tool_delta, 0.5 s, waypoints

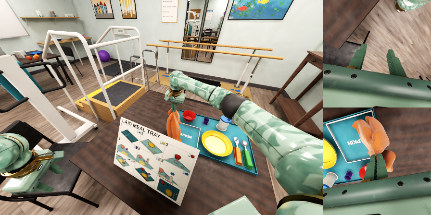R 78 452 516, 1 100 0, -92 1 38, 2. L -399 462 132, 0 100 0, 10 0 -100, 46. Base. Head -18 40. Camera 677, 0 64 77, 100 0 0

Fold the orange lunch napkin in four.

R493501394500500500502 L500500500500500500500 B500500500
